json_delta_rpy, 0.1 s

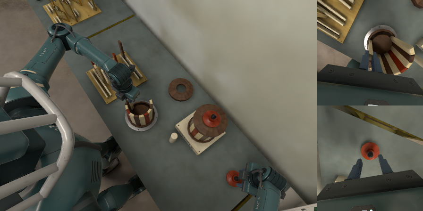R 548 -392 74, 0 0 -100, -84 -54 0, 47. L 348 168 145, 0 0 -100, 39 -92 0, 9. Base. Camera 256 -169 871, 24 30 -93, 81 -58 2

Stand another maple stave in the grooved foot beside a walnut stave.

{"left": {"grip": 0.24}}
